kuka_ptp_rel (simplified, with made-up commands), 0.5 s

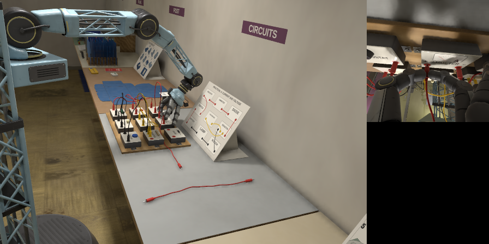R joints 17 83 11 53 0 85 104, 732 -94 68, -60 30 -75, -43 -90 -2, 3, tips 0 -16 159, 30 126 156, 0 10 162, -30 124 158. Torso joints 707. Base. Camera -431 -1201 712, 72 58 -39, 65 -75 8

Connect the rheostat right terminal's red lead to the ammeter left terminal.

PTP_REL {A1 -0.11, A2 1.02, A3 -0.15, A4 -0.70, A5 0.04, A6 -0.30, A7 -0.15}
GRIP(0.0)
